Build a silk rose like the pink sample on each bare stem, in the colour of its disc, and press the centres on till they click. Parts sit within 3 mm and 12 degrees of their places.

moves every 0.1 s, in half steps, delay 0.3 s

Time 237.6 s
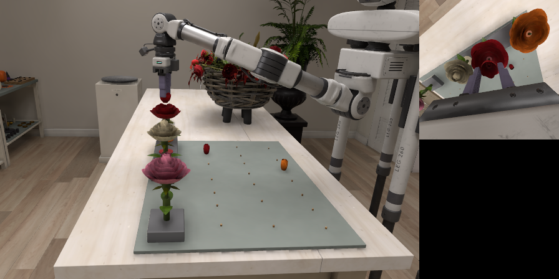C520 R465559525500600500520500598037e546528493

R500508500
R500510500
R500512500
R500512500
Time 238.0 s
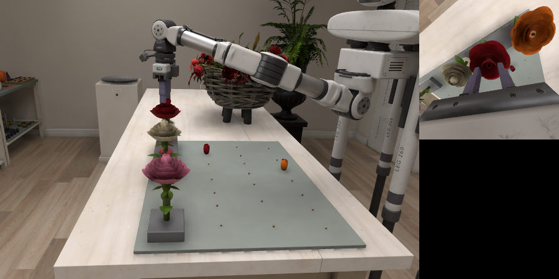C520 R465564525500600500520500598037e546530491

R500508500
R500506500
hold
hold
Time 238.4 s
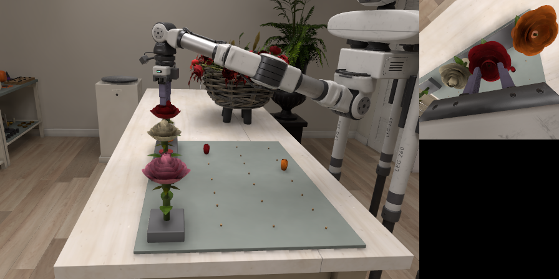C520 R465566525500600500520500598037e546531491

hold
R500500500500500500507
hold
hold
hold
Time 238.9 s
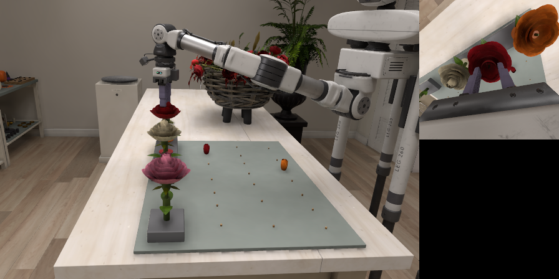C520 R465567525500600500520500598037e546531490

hold
hold
R504482501500498500500
R512468504500496500488e507478500
R535466516500494500500e519474481
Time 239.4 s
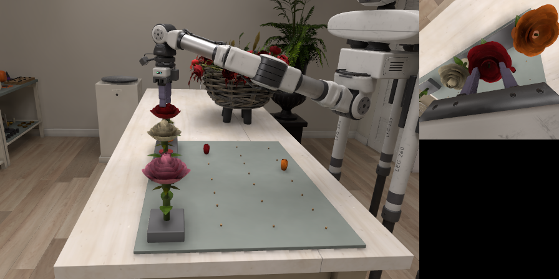C520 R465567525500600500520500598044e546531490

R560480526500490500500e528480458
R580502536500486500500e531490444
R589526540501486498500e531500441
R587548541501486498500e529506447
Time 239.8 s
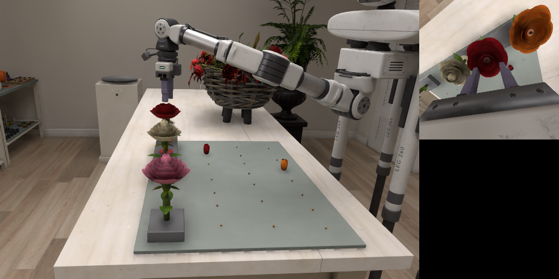C520 R472561528500600500515500599032e549527486

R582564537501484498500
R571578532501484498500
R559588528501486498500
R546598521501486498500e505532476
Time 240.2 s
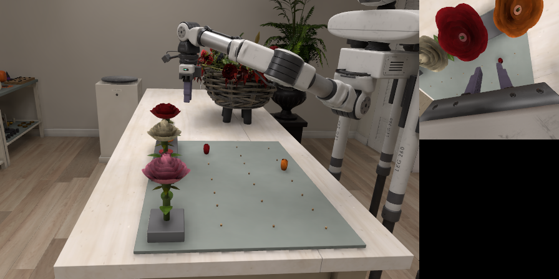C520 R491570536499600499504501600032e555528475

R534602515501484498500
R522596511501486498500
R512586507501488498500
R506566502e496526495
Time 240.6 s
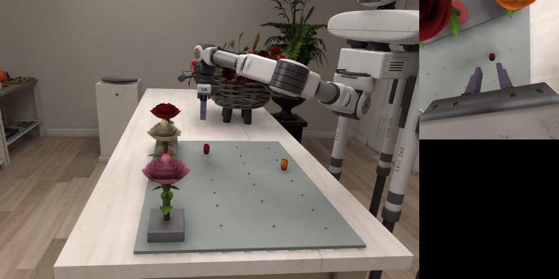C520 R500588540500600499494501600032e556535470

R503544500502498501500
R500520500
R498506499500498500500
hold
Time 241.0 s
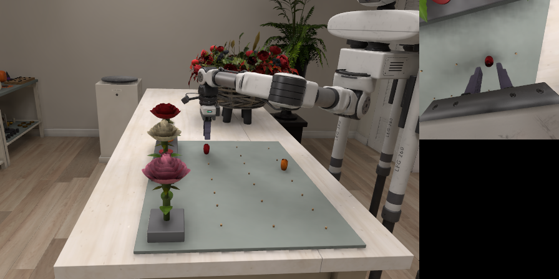C520 R503604542501600500487500599032e555541468

hold
R500508500
R499516502
R500524503
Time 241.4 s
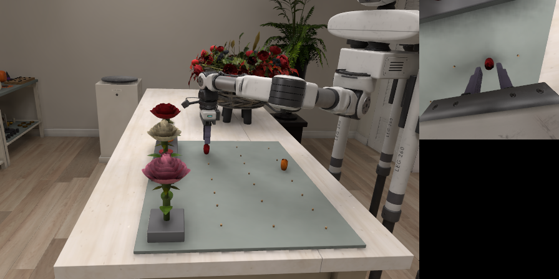C520 R502606541500600500486500599032e555542468

R500526500
R500520500
R500510500
hold
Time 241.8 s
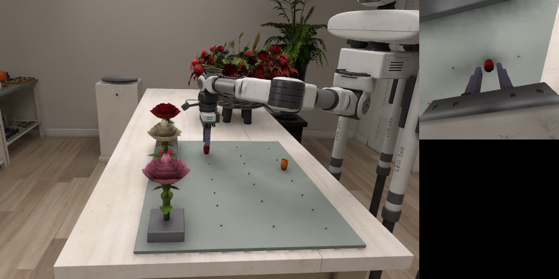C520 R502610542500600500486500599032e555544468

hold
R500500500500500500497
hold
hold
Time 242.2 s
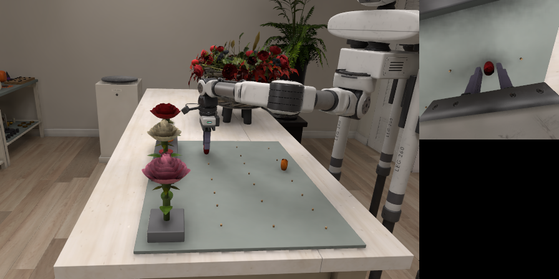C520 R502612542500600500486500599032e555545468

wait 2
R500500500500500500497
hold
R500500500500500500497
hold
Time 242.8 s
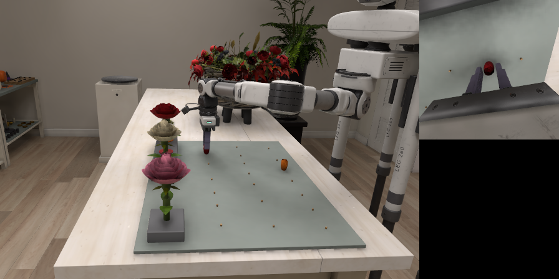C520 R502612542500600500486500599026e555545468

R500500500500500500497
hold
hold
hold
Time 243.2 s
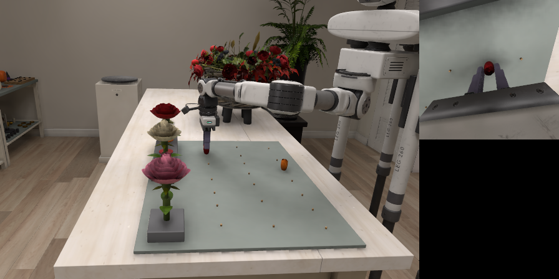C520 R502612542500600500486500599022e555545468

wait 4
R500482500
R500458500e504476501
R497432498e508460503
R491414496
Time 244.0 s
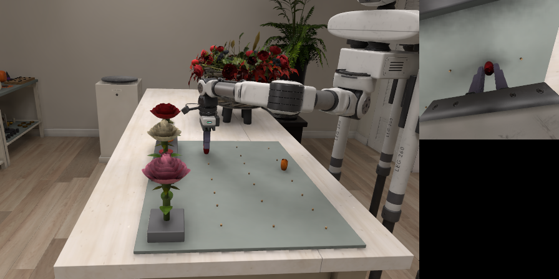C520 R502610542500600500486500599021e555545468

R481402491
R474398488e502458514
R465398484e501456518
R457400481e498456526
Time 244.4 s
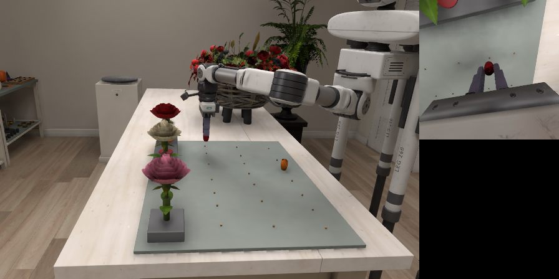C520 R500593541500600500486500599021e556536469

R450406476
R443412473
R434420469
R428426467e480474555
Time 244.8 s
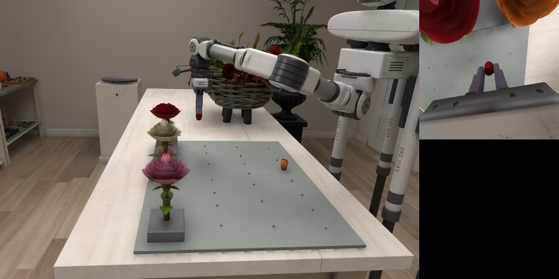C520 R490569536501600500486500599021e556528474

R422438465e476478564
R422452465e473488572
R434480469
R449504475
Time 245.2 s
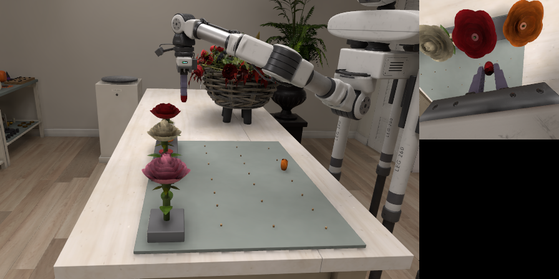C520 R474554529501600501486499599021e551523486

R471522486
R489530495
R498522499
R498508499499500502500
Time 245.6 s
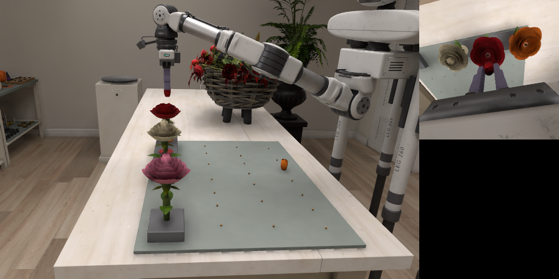C520 R466555525501600501487499599021e546524496

hold
R500500500
R500504500
R502518501
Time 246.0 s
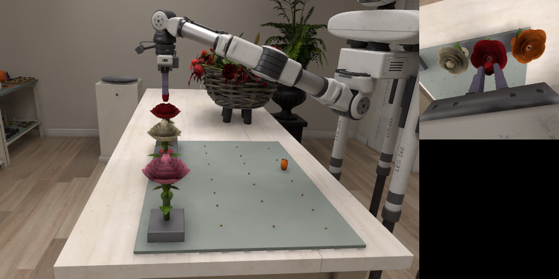C520 R465557524500600500486500599021e546525495

R502532501
R500528500
R499516502
R502510501
